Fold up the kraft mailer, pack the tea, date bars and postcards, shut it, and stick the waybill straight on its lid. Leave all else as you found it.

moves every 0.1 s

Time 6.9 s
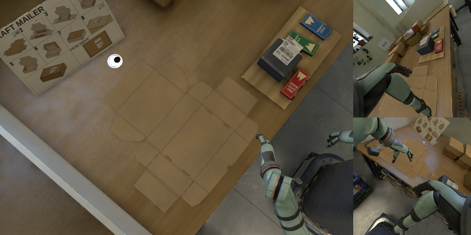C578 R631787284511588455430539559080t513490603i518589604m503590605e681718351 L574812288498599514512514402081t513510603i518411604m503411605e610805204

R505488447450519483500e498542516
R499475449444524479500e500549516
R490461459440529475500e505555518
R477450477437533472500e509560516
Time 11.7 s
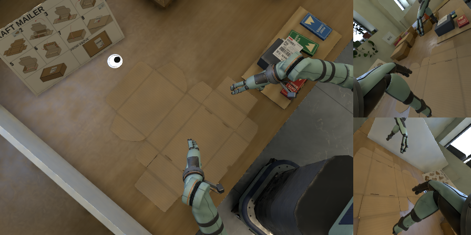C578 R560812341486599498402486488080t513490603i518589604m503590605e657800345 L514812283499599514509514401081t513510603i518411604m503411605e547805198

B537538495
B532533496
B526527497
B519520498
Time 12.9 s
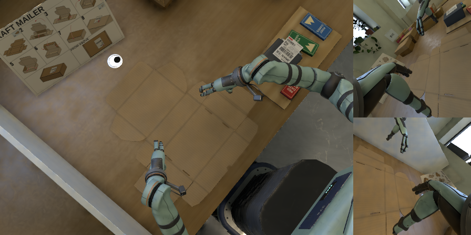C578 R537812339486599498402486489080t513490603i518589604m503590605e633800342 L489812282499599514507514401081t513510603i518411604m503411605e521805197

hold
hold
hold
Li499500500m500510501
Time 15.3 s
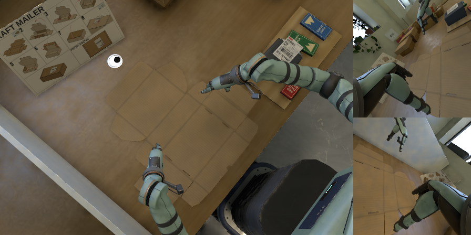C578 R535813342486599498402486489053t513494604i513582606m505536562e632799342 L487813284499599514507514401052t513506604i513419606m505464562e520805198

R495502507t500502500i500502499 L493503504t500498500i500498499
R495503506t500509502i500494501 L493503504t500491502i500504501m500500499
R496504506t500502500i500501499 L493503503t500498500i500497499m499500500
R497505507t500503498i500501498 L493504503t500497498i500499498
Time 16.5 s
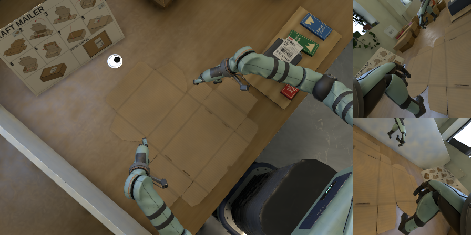C578 R529826352486599498402486489034t513507593i512571594m505536562e627800340 L475826288499599514507514401034t513493593i513429594m505464562e520804205

R499526510t500506499i501495500m500500499 L490525500t500494499i501505500m500500499
R500533511t500502499i500499499m501500500 L490532499t500499498i500501498m501500500
R502536510t500504499i500497499 L491536497t499497499i500503499
R504534507t500510498i501489496m500500498 L493535495t500490498i501511496m500500498
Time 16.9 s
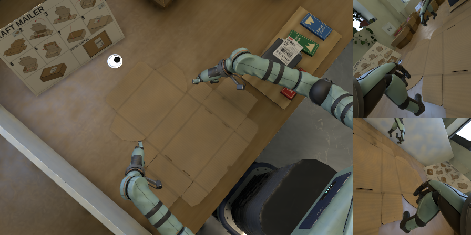C578 R529842357486599498402486489027t513512591i513568592m506536562e626802337 L471842287499599514507514401028t513489591i513433592m506464562e522805207

R505530505t501519495i503482492m500500497 L496530495t499500500i500499500m500499500
R504525503t500499499i500501499m500500501 L498524495t500502500i500498500m500500501
R503517502t500491501i499509502 L499518496i499495500
R502509501 L500509498t500502499
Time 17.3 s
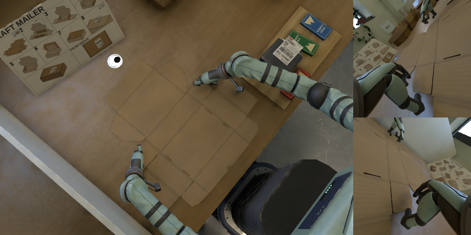C578 R530852359486599498402486489023t513514590i513565591m505536562e625804334 L469852286499599514507514401028t513489591i513433591m505464563e523806208

Ri499505501 L500502499
R501499500t500498500
hold
hold
R501506499 L502506500
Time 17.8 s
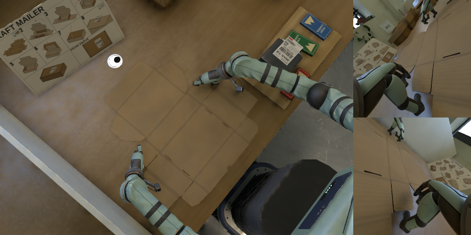C578 R530853359486599498402486489028t513511591i513568591m506536562e625804334 L469853286499599514507514401028t513489590i513432591m505464563e523806209

R501512499 L502512500
R499508496 L504508503
R497502493 L506502506
R495502493 L506502506
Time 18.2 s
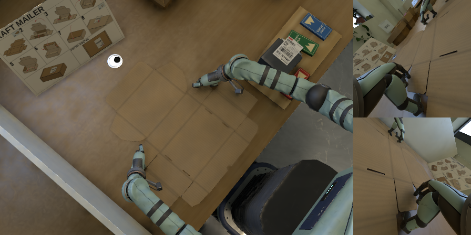C578 R530856357486599499402486489028t511511590i513568591m506536562e623804333 L470856287499599514507514401028t511489590i513432591m505464563e524806210

R495502495 L504501505t502501500
R496500496t503501500 L503499505t504500500
R497497496t504502500 L503496504t505499500
R497492496t506502500 L503491504t506498500
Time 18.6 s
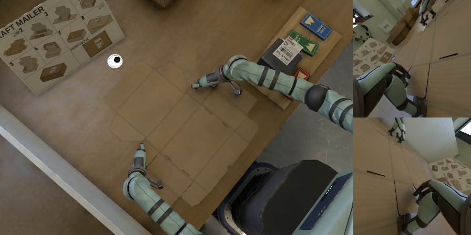C578 R529855357487599499401487489030t509509591i513568591m506536562e623804333 L471856288499599513507513401030t509491591i513432591m505464563e524806211

R497487495 L504487504501500500500t507497499e502501502
R497483493t507503499 L506483504t508497499e502501503
R496481491t508504498 L508481506t509496498
R493479488t509505498 L510478510
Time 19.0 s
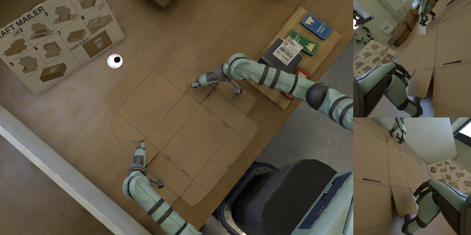C578 R528851356487599499402487489031t508508592i513568591m506536562e624804334 L471850289498599513506514401031t508491592i513432591m505464563e524806210

R489476485t510505497 L513476514t510495498
R485478480499501502500t511505497 L517478518t511495498
R481483477499501503500t511504498 L519484522503499499500t511496498
R479492475499501504500t511502498e487505487 L521491525505499499500t511499499
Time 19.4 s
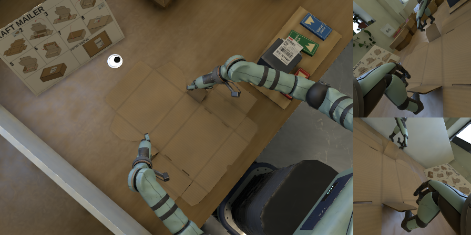C578 R523838349485599499402485489024t512515589i513568591m506536562e621802334 L478838295498599515506515401024t513485589i513432591m505464563e524806212

R479498475499502505500t509499499e489508484 L521497525506499500500
R480503475499503508500t505496500 L521502523508497500500t505504500
R481506475499504511500t504494501 L522506522511496501500t504506501
R483507476500506513500t499495501 L521508521512494502500t501505501e518512500
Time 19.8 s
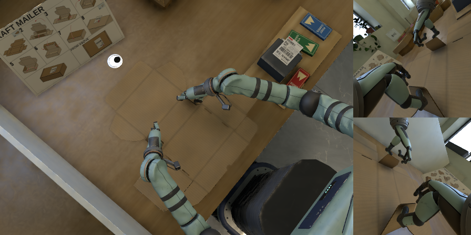C578 R513839339474597498404474493025t521514589i513568591m506536562e617806327 L486839307497597526510526404026t521486589i513432591m505464563e531810215

R485513478500508513500t498495501e499512479 L519513519512492502500t499504500e513509496
R488520483500510510500t496496500e499509484 L515520515511491502500t498503500e510508495
R491525489501511508500t496497500e497507484 L510525511508489502500t497503500e509506498
R495524494501510505500t498498500 L505524506505489501500t497502500e509505500
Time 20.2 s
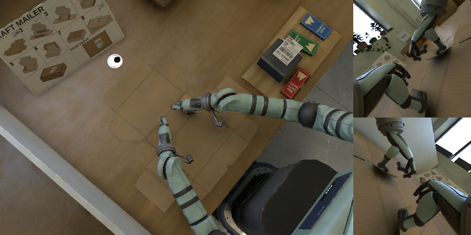C578 R506848332460592503409460506029t517510591i513568591m506536562e617811319 L492848314490592539522540411029t519490591i513432591m505464563e536814213

R498519497500509503500t497498499 L502518502503491500500t496501500e507503502
R500511498500506501500t497499499 L501510500501494500500t496500499e504501502
R500508500 L500508500t495501499e499500501
R499497502500499499500 L498496501499502500500e490497495
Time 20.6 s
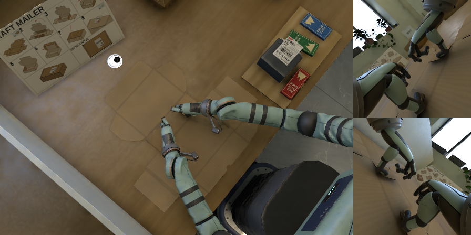C578 R506851331458591506410458514026t512513590i513568591m506536562e616812313 L493851315486591540530542414027t514487590i513432591m505464563e538814214

R500483503500496498500e505496516 L497483500498505500500t497504500e483494492
R502470503500493497500e505488529 L498470497497507499500e479489492
R508464501500491495500e504484532 L501464492495509499500
R515466501500488493500t500501500 L502466486493512499500t501499500
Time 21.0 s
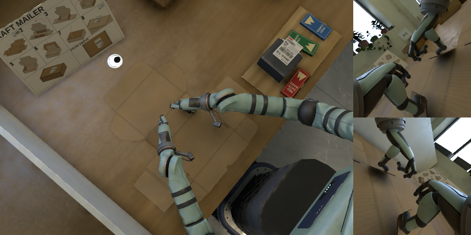C578 R506843332462593503408462507030t513510591i513568591m506536562e618809323 L491843314490593537523538410030t511491591i513432591m505464563e530811210

R521472501499487490500 L502471480491513498500
R531483501499490490500 L504483470490510498500
R542494499500494491500 L508495460491506498500t501499500
R548500496500496493500 L512500454493503499500
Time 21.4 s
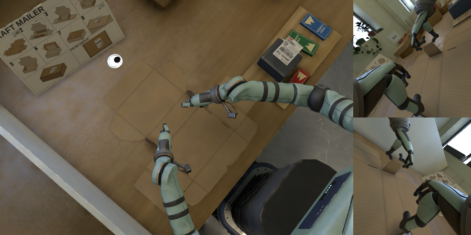C578 R518834332474597499404474493029t513511591i513568591m506536562e626806333 L493834303497597525509525404029t512490591i513432591m505464563e522806200

R551501493500498495500 L514501451495502499500
R552502492500499495500 L516502451496502499500
R551504492499499496500 L517504451496501499500e510501457
R550507491499499497500 L517507452497500499500e514501457
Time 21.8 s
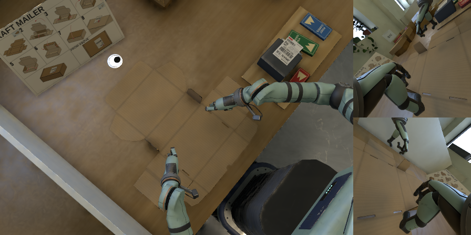C578 R543835329482598499402482490029t513511591i513568591m506536562e645808335 L501835279498598518507518402028t513489591i513432591m505464563e525807180

R550509489500499497500 L518509454497501499500e516499457
R549511489500499497500 L519510454
R546513490500500497500 L518513456498500500500
R536518494e534501488 L511519465498500500500
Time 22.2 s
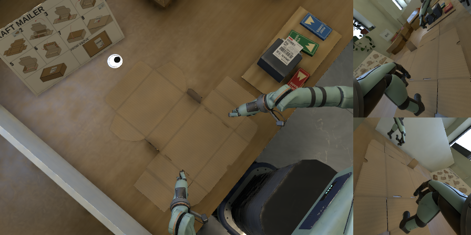C578 R564841325485599499402485490029t513511591i513568591m506536562e665809332 L509841259498599515507515401028t513489591i513432591m505464563e534806161

R524523500e523502488 L504523477
R513524502 L500524488
R506522502 L499521495
R502514501 L499513498
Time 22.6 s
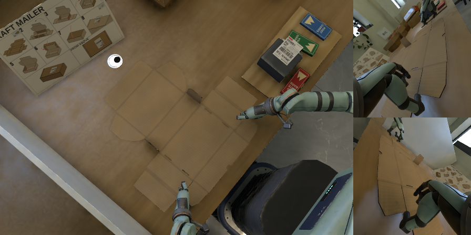C578 R570851325486599499402486490029t513511591i513568591m506536562e672810328 L509851253499599514507514401028t513489591i513432591m505464563e539807157

R502505500 L500505499
L501501499
hold
hold
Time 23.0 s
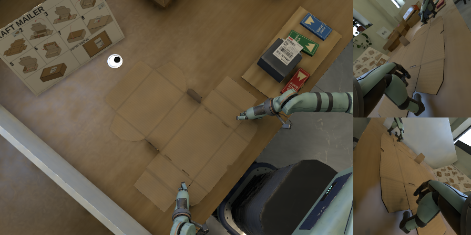C578 R571853325486599499402486490029t513511591i513568591m506536562e672810328 L509853252499599514507514401028t513489591i513432591m505464563e539807157

R500499500
hold
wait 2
L500499499
hold
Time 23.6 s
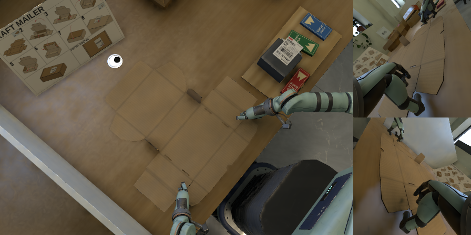C578 R570853325486599499402486490029t513511591i513568591m506536562e672810328 L509853252499599514507514401028t513489591i513432591m505464563e539807157

hold
hold
R500506500 L501505500
R499511500 L501511501
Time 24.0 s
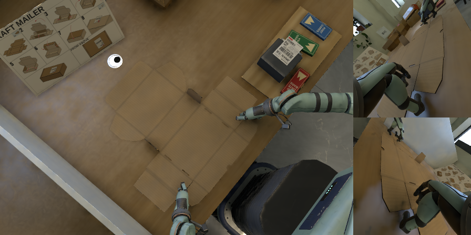C578 R570854325486599499402486490029t513511591i513568591m506536562e672810327 L509854252499599514507514401028t513489591i513432591m505464563e539807157

R497508498 L503508504
R495502494 L505502506
R495502493 L506502506
R495501495 L505501505
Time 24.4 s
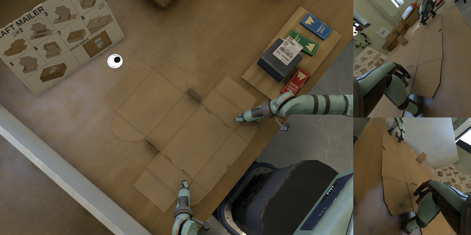C578 R569856324486599499402486490029t510510591i513568591m506536562e670812326 L510856254498599514507514401029t510489591i513432591m505464563e540809159

R496499496 L504499504
R497496497t504502500 L503496503
R497492497t505502499 L503492503t505498499e503503501
R497487495t506503499 L504487504
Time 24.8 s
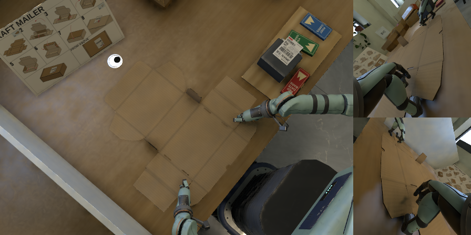C578 R568854324486599499402486489031t508509591i513568591m506536562e670812327 L511854255499599513506513401030t508491591i513432591m505464563e540809159

R497484493t507504498 L506484504t507497498
R496482492t508504498 L507482506t509496498
R493479489499500500500t510505498 L510479509t510496498
R489476486t511505498 L513476513501499499500t511496498
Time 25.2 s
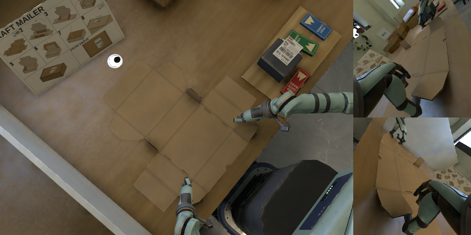C578 R567847322487599499402487489030t507510591i513568591m506536562e668811329 L512847256498599513506513401030t507490591i513432591m505464563e538808160

R485478481499501502500t512505498 L516478518502499499500t512496498
R482483477499501503500t512504498 L519484522503499499500t512497498
R479490475498501504500 L521491525504499499500t512498498
R478497474498502506500t509498499e483517477 L522497525506498500500t510501499e517519518
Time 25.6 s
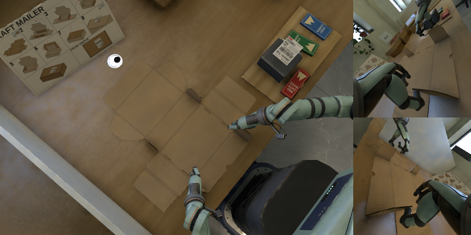C578 R558837312483598498402482489022t517518588i513568591m506536562e660813327 L520837267499599517507517402022t517483588i513432591m505464563e536810166

R479502474499503508500t506495501e489518470 L522502524509497501500t506504500e527521515
R482505475500504511500t504493501e495517467 L522505522511496501500t502506501e533520512
R484507476500506513500t500495501 L521508520512494501500t499505501e538519510
R485514478500508513500t498496500 L519514519512492502500t498505500e543518509
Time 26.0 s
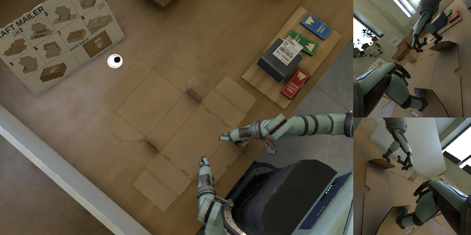C578 R551840303470595498405470495027t521512590i513568591m506536562e657821313 L528840276496595530512530405027t521487590i513432591m505464563e550819171

R487521484500510511500t496497500 L515521516510490502500t497504500e545515509
R490525489501511508500 L510525511508489502500t497503500e545511509
R494523493501511505500t497498500e502506465 L505523506505489502500t497502500e540508509
R498519497500509503500e501503478 L502519503502491501500e531505509
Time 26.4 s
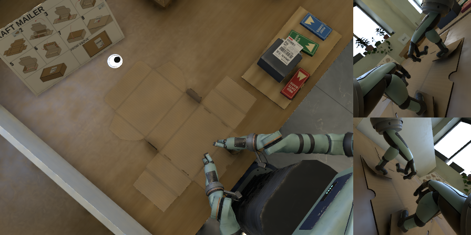C578 R545850298458591505410458511029t516510591i513568591m506536562e658825296 L532850282488591540527542413030t516490591i513432591m505464563e568824176

R500511499500505501500t497499499e501501488 L501511501501495501500t497501499e518502506
R500507501t498498500e500501496 L500507501500498500500e506501501
R499496502500499499500e501500505 L498496501499501500500t500504500
R499483503500497499500t499495500e500499513 L496483500499503500500
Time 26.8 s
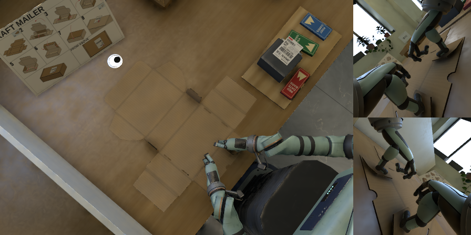C578 R546849298460592505409460512029t513511591i513568591m506536562e658826295 L532849281487591538528541413029t513490591i513432591m505464563e572825177

R500471504500494498500t500496499 L496471498498506499500
R503467504500491496500 L496466495495509499500t500502499
R504468507500488493500t500501500 L492467494493512499500t500499500
R505473513500487491500 L488472495490513498500
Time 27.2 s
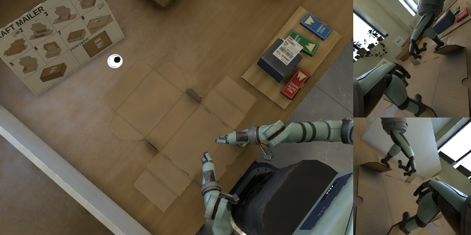C578 R547838300466594501406466501030t513509591i513568591m506536562e654823308 L530838280493594533518534408030t513491591i513432591m505464563e557822176

R506482526499491491500t500502500 L486481502487515498500
R509490538499496492500 L487488509486516499500t500502501i500497502
R511494544500499494500 L489492513487515500500t501503502
R511496547501500496500 L490494515488513501500t500501501i500498501
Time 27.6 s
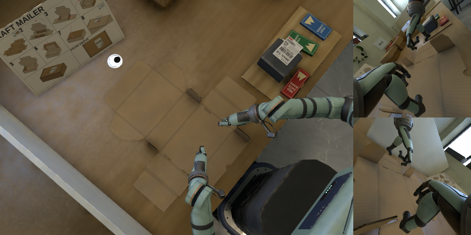C578 R551833318478597498403478493028t513511591i513568591m506536562e653815326 L523832283500599513494513401033t514492592i513430593m505464563e534814185

R510499547502500496500 L490495515490511501500t499504503i500496503
R509502547503501495500 L490496514492511500500t499503503i500497503e479486528
R508506547504502494500 L489496515494511500500t499505505i500495505
R508510545505502494500e501488513 L489497516496511501500i500498503
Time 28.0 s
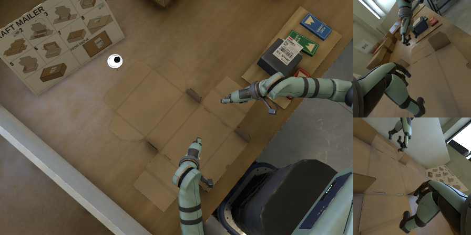C578 R554835339485599503401486494028t513511591i513568591m506536562e656807337 L518831290500600501477501403039t512496596i513425597m505464563e524808197

R512514541505502496500e505493507 L489500517498512501500t500504505i500496505
R516518535503503497500e510496503 L490502519500514500500t500502503i500498503
R518523528502506499500 L490505521501515500500t500504506i500498506
R517526522502508500500 L490509523500515500500t500502503i500499502
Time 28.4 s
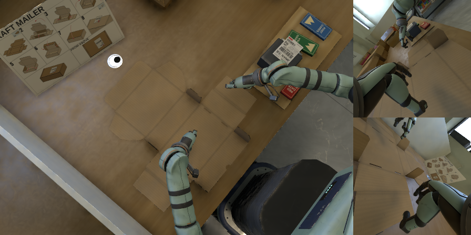C578 R561845354489599508401489500028t513511591i513568591m506536562e660805338 L513834299500600500456500410046t512501602i512421603m505464563e520803208

R513526515501507501500 L492515525500515500500t501504503i500498503
R509521510501506501500 L494521525501513501500i500496502
R505511505501504500500 L498527519501507501500
R502503500 L501529512t499501500
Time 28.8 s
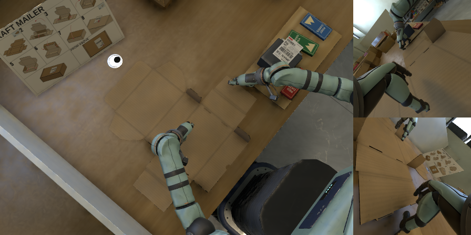C578 R564853359489599509401489507028t513511591i513568591m506536562e662808335 L511845309501600500442500418051t513504604i512416605m505464563e522799223

L502525505t499501500
L501518500
L501513499
R500498499 L501511499
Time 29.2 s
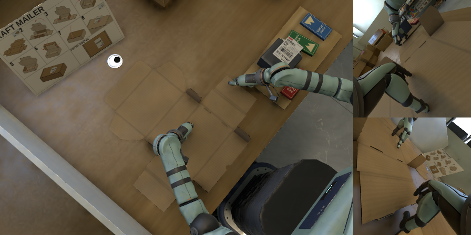C578 R565853359489599510401489507028t513511591i513568591m506536562e663808334 L511853310500600500443500418052t512505604i512417606m505464563e525800227

L500507499
L500505498
hold
Lt501498501i501500499
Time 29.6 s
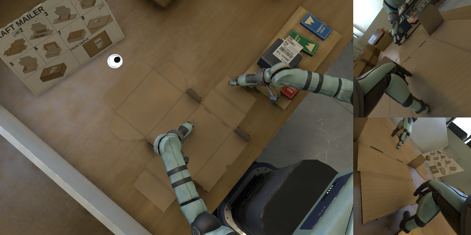C578 R565853358489599510401489507028t513511591i513568591m506536562e662808334 L512853310500600500443500418053t512506604i512417606m505464563e526800227

hold
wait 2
Lt500497501i500501500
R499498499
R498498499
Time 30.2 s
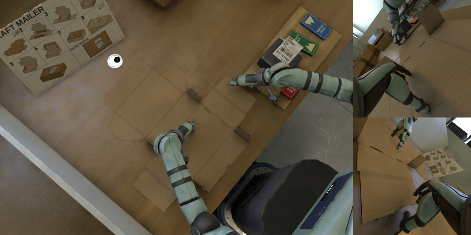C578 R565853359489599510401489507028t513511591i513568591m506536562e662808335 L512853311500600500443500418053t513506605i513416604m505464563e525800227

Lt500497501i500502501
Lt500496500
hold
hold
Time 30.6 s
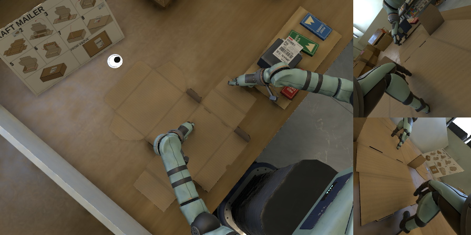C578 R564853358489599510401489507028t513511591i513568591m506536562e662808335 L512853310500600500443500418053t513505604i513416605m505464563e525800227

R499506500
R498512500 Li500503501
R496508497 Lt501495501
R495501494
